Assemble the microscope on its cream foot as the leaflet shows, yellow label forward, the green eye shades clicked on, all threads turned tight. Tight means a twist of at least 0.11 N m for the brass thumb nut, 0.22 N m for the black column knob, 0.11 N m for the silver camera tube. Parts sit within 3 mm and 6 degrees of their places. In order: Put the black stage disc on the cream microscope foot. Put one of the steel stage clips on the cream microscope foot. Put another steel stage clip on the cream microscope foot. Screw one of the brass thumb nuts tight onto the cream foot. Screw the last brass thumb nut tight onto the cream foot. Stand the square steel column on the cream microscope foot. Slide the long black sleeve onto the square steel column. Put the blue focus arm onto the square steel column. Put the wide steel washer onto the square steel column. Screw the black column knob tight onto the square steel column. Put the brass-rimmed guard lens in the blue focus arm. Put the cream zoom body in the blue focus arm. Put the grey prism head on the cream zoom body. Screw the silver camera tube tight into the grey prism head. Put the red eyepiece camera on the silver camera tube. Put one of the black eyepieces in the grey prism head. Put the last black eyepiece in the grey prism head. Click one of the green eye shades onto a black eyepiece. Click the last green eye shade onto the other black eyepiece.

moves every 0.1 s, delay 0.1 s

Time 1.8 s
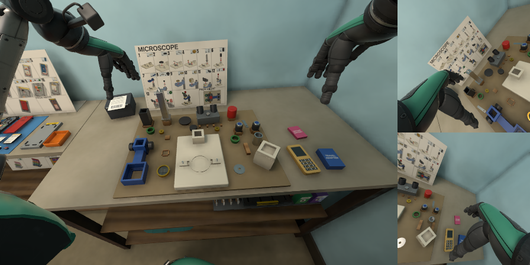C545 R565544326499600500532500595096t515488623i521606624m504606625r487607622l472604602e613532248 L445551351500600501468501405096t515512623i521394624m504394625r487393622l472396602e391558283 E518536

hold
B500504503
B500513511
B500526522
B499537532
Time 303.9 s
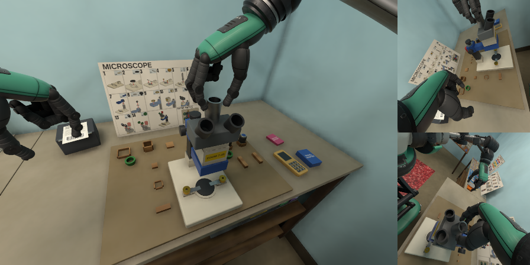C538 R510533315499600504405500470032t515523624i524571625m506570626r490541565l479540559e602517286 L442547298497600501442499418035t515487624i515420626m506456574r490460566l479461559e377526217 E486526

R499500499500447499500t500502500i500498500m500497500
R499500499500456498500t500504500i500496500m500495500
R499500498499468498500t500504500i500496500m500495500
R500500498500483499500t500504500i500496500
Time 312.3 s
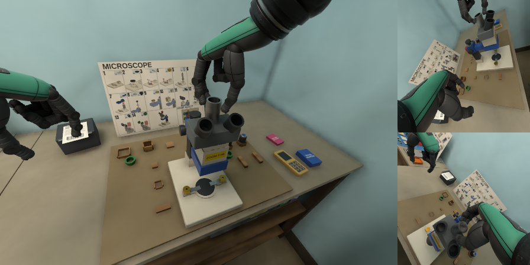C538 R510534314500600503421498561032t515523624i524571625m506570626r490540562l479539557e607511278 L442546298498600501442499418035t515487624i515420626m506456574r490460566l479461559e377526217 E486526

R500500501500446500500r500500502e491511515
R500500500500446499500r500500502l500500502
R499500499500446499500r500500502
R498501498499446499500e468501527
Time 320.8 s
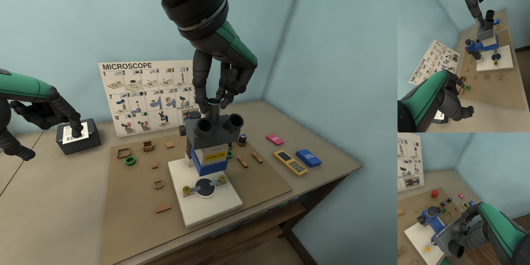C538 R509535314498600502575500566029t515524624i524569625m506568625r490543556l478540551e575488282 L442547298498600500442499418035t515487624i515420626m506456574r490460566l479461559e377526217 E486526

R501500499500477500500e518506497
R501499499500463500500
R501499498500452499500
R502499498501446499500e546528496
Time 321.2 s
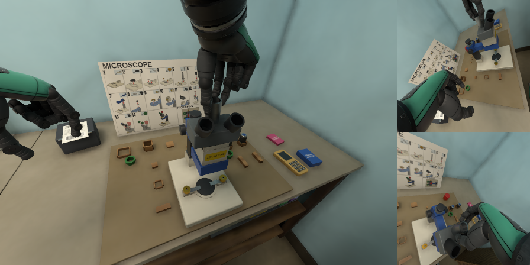C538 R509534314499600502543499590030t515524624i524569625m506569625r490543556l478540551e582490281 L442546298498600501442499418035t515487624i515420626m506456574r490460566l479461559e377525216 E486526

R502499499501445499500
R501499499501445499500
R501500500501446499500m500501501r500499502l501500502e534535494
R501500500501446499500
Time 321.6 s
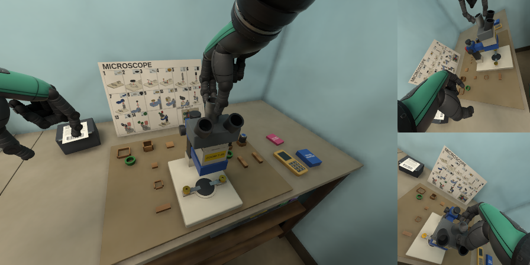C538 R510534314500600502465498594030t515524624i524569625m506569625r490543556l478540551e600503279 L442546298498600501442499418035t515487624i515420626m506456574r490460566l479461559e377526217 E486526

R501499500500445500500l501500502
R501500500500445500500t500499500r500500502l500500503
R500500501500445499500i500501500r500499506l500500503e498513509
R499500500500445499500l500500503
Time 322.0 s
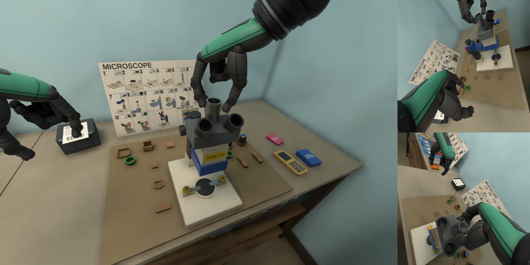C538 R510534314500600503409498541031t515524624i524570625m506570626r490542559l478540555e608515279 L442547298498600500442499418035t515487624i515420626m506456574r490460566l479461559e377526217 E486526

R499499499500445499500m500501500r500499505
R499500499499445499500r500500502l500500502
R499500499499445498500r500500502e465500528
R498500499499445498500
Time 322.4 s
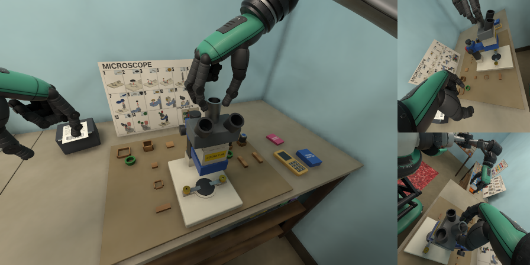C538 R510534315499600503407500464032t515524624i524570625m506571626r490541565l478540558e601518287 L442546298497600501442499418035t515487624i515420626m506456574r490460566l479461559e377525217 E486526

R498500498500447498500l501500501e456498526
R499500498500456498500
R499500498499467499500
R500501498499482499500l500499501
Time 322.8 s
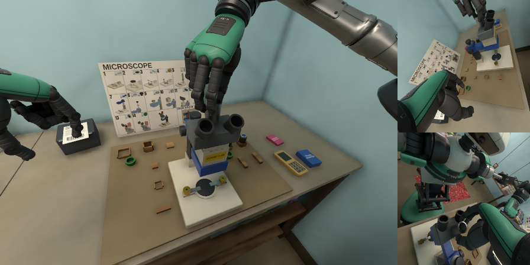C538 R510534315498600504451502413032t515523624i524570625m506571626r490541566l479540559e586518297 L442547298498600500442499418035t515487624i515420626m506456574r490460566l479461559e377526217 E486526

R500500498
R501499498500499499500
hold
hold
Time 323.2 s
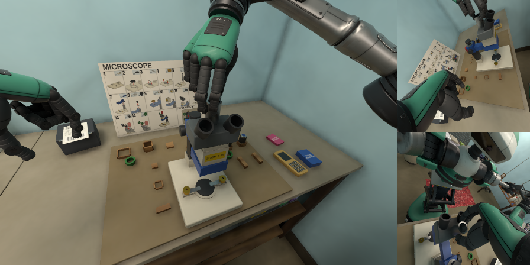C538 R510534315498600503461502408032t515523624i524570625m506571626r490541566l478539559e581518299 L442547298498600500442499418035t515487624i515420626m506456574r490460566l479461559e377526217 E486526

R500500499500501500500t500502500i500497500m500497500
R500500499500502500500t500504500i500495500m500494500
Rt500504500e500497499
R500500499500503500500t500504500i500495500m500494500
R500499499500508500500t500501500i499499500m500499499
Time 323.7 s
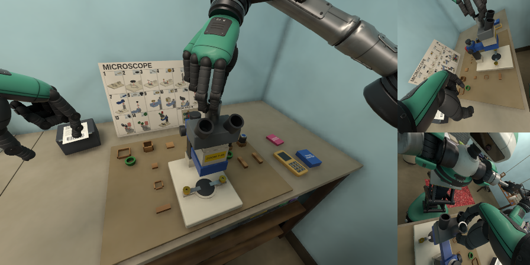C538 R510534315499600502459502409025t515526624i524567625m506566626r490541566l478539559e582518298 L442547298498600500442499418035t515487624i515420626m506456574r490460566l479461559e377526217 E486526

R501500499500515500500t501511497i499495498m500494497r500500499l501500499
R501500499500531501500t502523493i498490497m499490496r500500497l501500497
R501499499500547501500t504529489i498486495m499487494e538499479
R502499498500555502500r500500497l501500497
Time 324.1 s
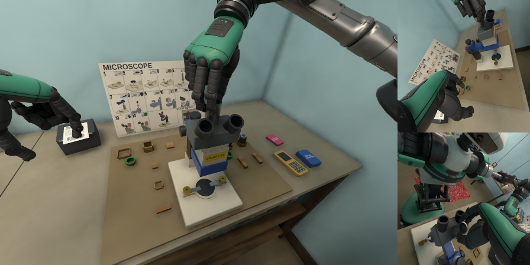C538 R510535315499600503438502421022t514528624i524565625m506564625r490540565l479539558e588518296 L442547298498600500442499418035t515487624i515420626m506456574r490460566l479461559e377526216 E486526

R502499498500556502500i498485495m500486494r500500497
R502499498500556502500r500500497l500500498
R501499498500554502500r500500497l500500498e525496475
R501498498500542502500
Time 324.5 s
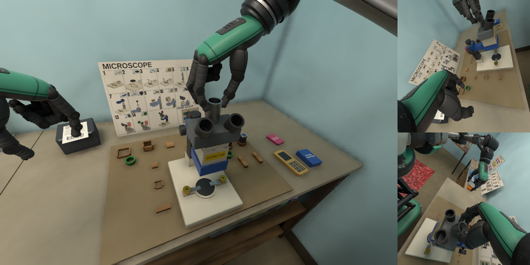C538 R510534315500600502400500490021t514529624i525565625m507564625r490540561l479539555e603517285 L442546298498600500442499418035t515487624i515420626m506456574r490460566l479461559e377525216 E486526

R501498498500529502500t504528490r500501497l500501498
R500499498500523501500
R500499498500522500500
R500499498500521500500r499501499l500501499
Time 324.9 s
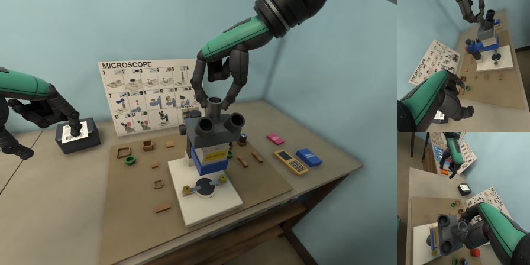C538 R510534314498600502408498539021t514529624i525565625m507564625r490541558l479540552e608515279 L442546298498600500442499418035t515487624i515420626m506456574r490460566l479461559e377525216 E486526

R500499498501521500500e499490496
R500499498500521500500
R500498498500522500500t505528489r500501499l500501499
R500499498500522501500
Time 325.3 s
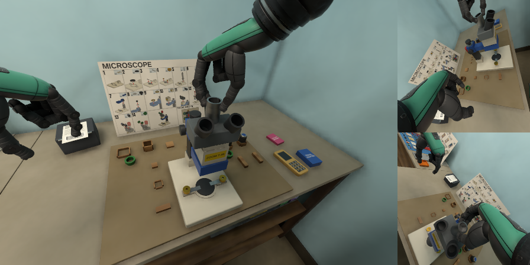C538 R510534314499600502424497566021t514529624i525565625m507564625r490542557l478541552e608512277 L442546298498600500442499418035t515487624i515420626m506456574r490460566l479461559e377525216 E486526

R500499498500521501500
R500499498500521500500
R499499498500521500500
R499499498500521500500e487483502
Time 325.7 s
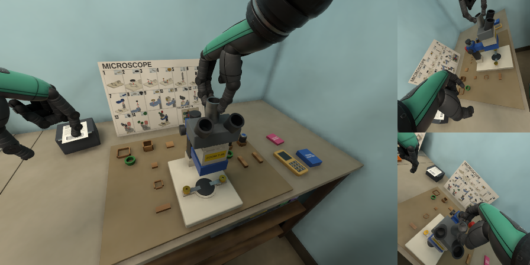C538 R510534314498600502445497584021t515529624i525565625m507564625r490542556l478542551e605508278 L442546298498600500442499418035t515487624i515420626m506456574r490460566l479461559e377525216 E486526

R500499498499522500500
R500499498499522500500
R500499498500521500500
R499499498500521500500
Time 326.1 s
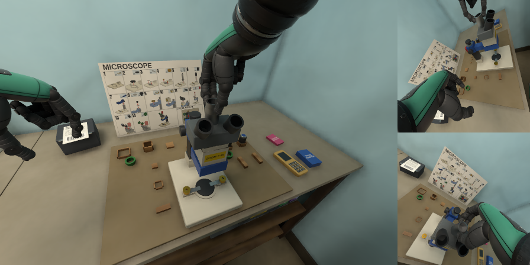C538 R510535314498600502478498597021t514529624i525565625m507564625r490542556l478542551e600502279 L442547298498600500442499418035t515487624i515420626m506456574r490460566l479461559e377526217 E486526

R499499498500522501500t507528489r500501500e482484502
R500499498500522501500
R500499498500521500500
R500499499499521500500
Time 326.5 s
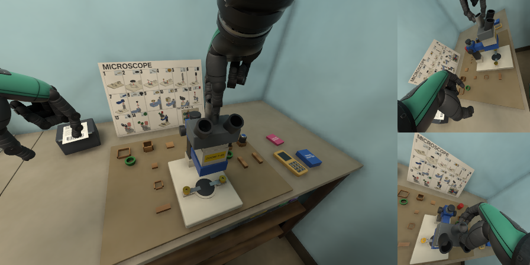C538 R510535314498600502509498600020t512529624i525564625m507565625r490543556l478542551e594496279 L442547298498600500442499418035t515487624i515420626m506456574r490460566l479461559e377526217 E486526

R500499499499521500500t510528490
R500499498500516500500
R500499498500511500500t512528489e489492499
R501499499500497500500
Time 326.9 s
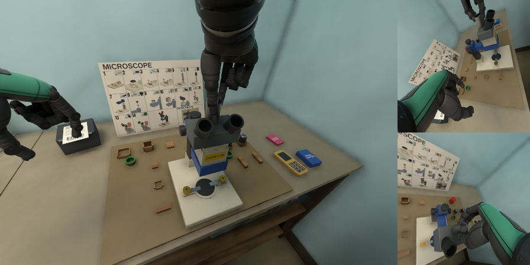C538 R510535314498600502535498594020t510529624i525564625m508565625r490543556l478542551e587492281 L442547298498600500442499418035t515487624i515420626m506456574r490460566l479461559e377526216 E486526

R501499499500494500500
Rt514529489m498484494
hold
hold
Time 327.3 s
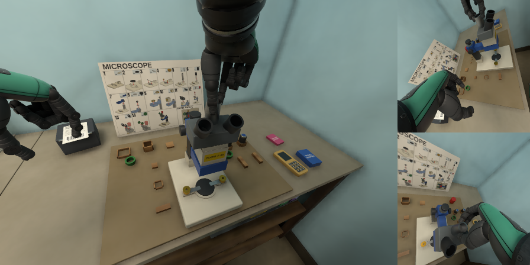C538 R510535314498600502533499595021t512529624i525564625m507565625r490543556l478542551e587492280 L442547298498600500442499418035t515487624i515420626m506456574r490460566l479461559e377526217 E486526

Rt509519494i497490497m499490496
Rt502505499i499498499m500498499
R500499498t500499500i500501500m500501500
Rt500499500m500502500
Rt500498500i500501500m500502500
Rt500498500i500502500m500502500
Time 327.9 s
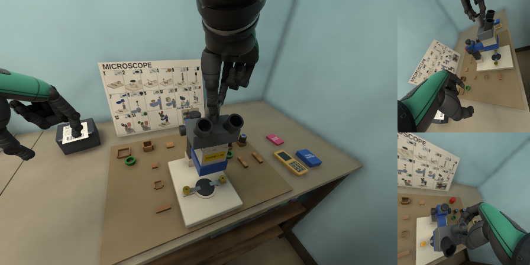C538 R510535314498600502533499594026t511526624i525567625m507567626r490543556l478542551e587492280 L442547298498600500442499418035t515487624i515420626m506456574r490460566l479461559e377526217 E486526

Rt501494500i500506500m500506500r500499502l500499501
Rt502495500i499506500r500500504l501497503
Rt503497500i499503500r500499504l500499504
Rm499500499l500499503
Rr500497504l500501504
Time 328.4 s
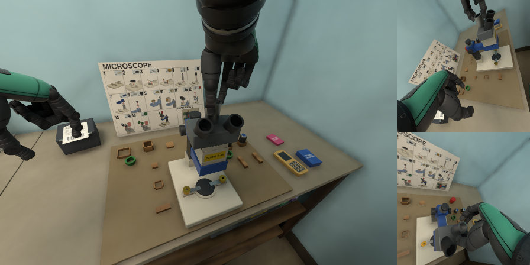C538 R510535314498600502533499594037t513521624i525573625m507573626r490543560l478540554e587492280 L442547298498600500442499418035t515487624i515420626m506456574r490460566l479461559e377526217 E486526

R500499499i499500500r500498504l501499504
Rr500499505l501499504
Rr500500502
R500497499r500500501
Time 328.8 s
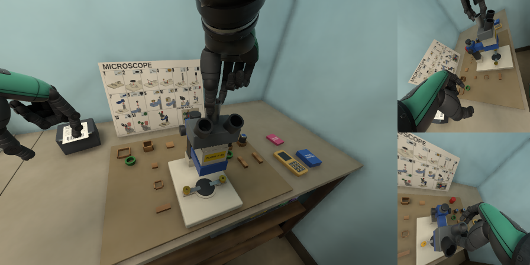C538 R510534314498600502533499594036t514521624i524572625m506572625r490540564l478539558e587492280 L442547298498600500442499418035t515487624i515420626m506456574r490460566l479461559e377526217 E486526

R501490499
R502482502500498500500t501495500i500505500m500505500
R504477512500495500500t501491500i500509500m500509500
R507479525500490500500
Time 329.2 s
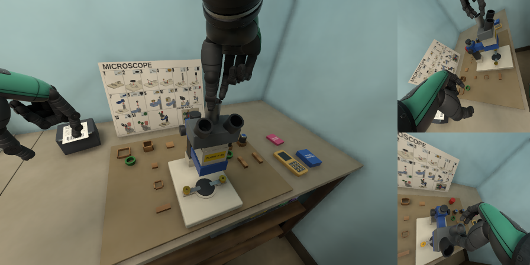C538 R510531315498600502532499595038t515520624i524574625m506573625r490540566l479539560e587492280 L442547298498600500442499418035t515487624i515420626m506456574r490460566l479461559e377526217 E486526

R511495542500485500500
R513513553500482500500
R514527557501481500500
R514533554501481500500e515527509
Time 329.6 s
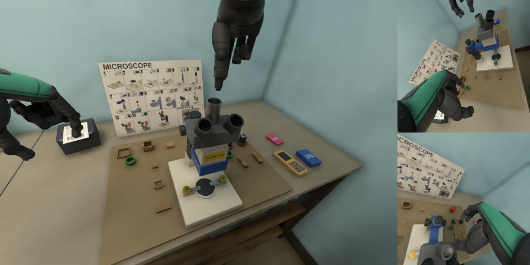C538 R513528331498600501513500599054t515512624i524581625m506581625r490540566l479539560e592498282 L442547298498600501442499418035t515487624i515420626m506456574r490460566l479461559e377526217 E486526

R513537551501480500500e512525508
R512539549501480500500
R511543548501481500500
R511545547501481500500
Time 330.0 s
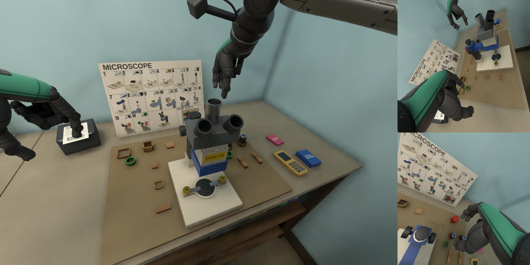C537 R518541351498600500488500599054t515512624i524581625m506581625r490540566l479539560e597509286 L442547298498600501442499418035t515487624i515420626m506456574r490460566l479461559e377526217 E486526

R510547545501480500500
R509548542501480500500e492523514
R508550538500481500500e487522515
R507551534500481500500e484524516
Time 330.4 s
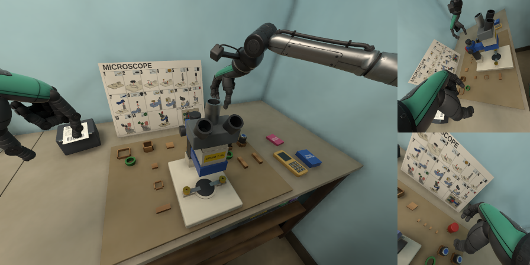C538 R523562373499600500457500590054t515512624i524581625m506581625r490540566l479539560e595519292 L442547298498600500442499418035t515487624i515420626m506456574r490460566l479461559e377526216 E486526

R505550527500483500500
R504544519501486501500
R502533509501491501500
R500521502
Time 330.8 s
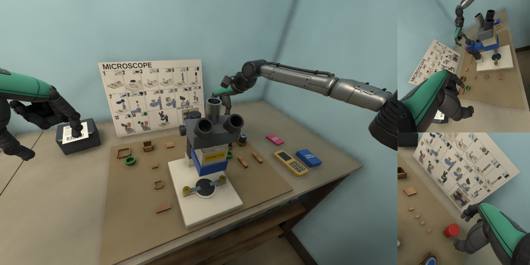C538 R525582385500600499437501577054t515512624i524581625m506581625r490540566l479539560e589529298 L442547298498600500442499418035t515487624i515420626m506456574r490460566l479461559e377526216 E486526

hold
R499502499
R500500499
hold
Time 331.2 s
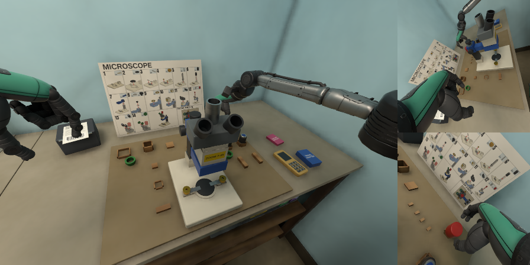C538 R525587386499600499434500575054t515512624i524581625m506581625r490540566l479539560e589532299 L442547298498600501442499418035t515487624i515420626m506456574r490460566l479461559e377526217 E486526

hold
hold
hold
R500504499500499500500
R499509499
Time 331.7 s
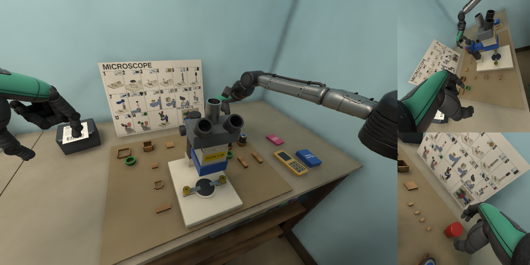C538 R525587386499600499434500575054t515512624i524581625m506581625r490540566l479539560e589532298 L442547298498600500442499418035t515487624i515420626m506456574r490460566l479461559e377526217 E486526

R499515499
R499518499t500504500i500497500m500498500
R499517499t500506500i500495500m500496500
R499512499i500495500m500496500
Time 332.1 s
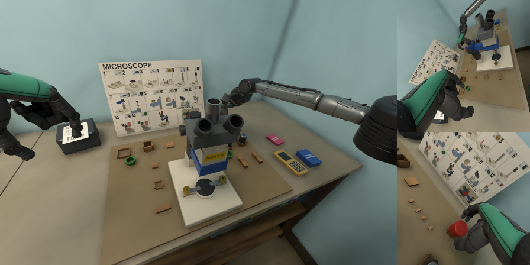C538 R525594386499600499434500575051t515514624i524580625m506580625r490540566l479539560e588535299 L442547298498600500442499418035t515487624i515420626m506456574r490460566l479461559e377526217 E486526

R500506499t500504500i500495500m500496500
Rt500503500i500495500m500496500
Rt500503500i500496500m500496500
Rt499503500i500496500m500496500
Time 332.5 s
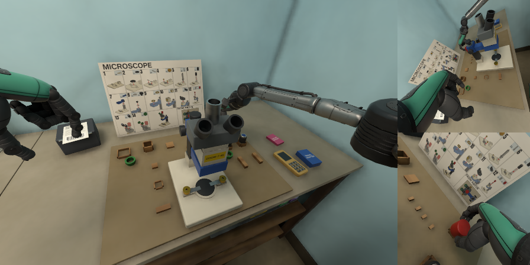C538 R525597386499600499434500575039t516519624i524573625m506574625r490540566l479539560e588537299 L442547298498600500442499418035t515487624i515420626m506456574r490460566l479461559e377526217 E486526

Rt499503500i500501500m500496500
Rt500499500i501500500m500501500
Rt501507499i500496499m500498499l500500499
R500498498t501513498i499493499m500494499r500500497l501500497
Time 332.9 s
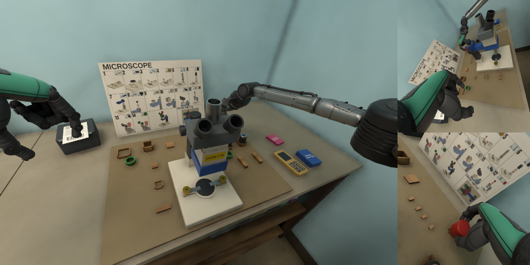C538 R525597386499600499434500575038t515520624i524573625m506573625r490540566l479539560e588536299 L442547298498600500442499418035t515487624i515420626m506456574r490460566l479461559e377526217 E486526

R500492498t501511498m500495499
R500483498500499500500t501512498i499493499m500494499r500500497l501501497e499490499
R499473494m500494498r500500497l501500497e502487498
R498464488t501514497i499491498m500492498l500500498e506485496
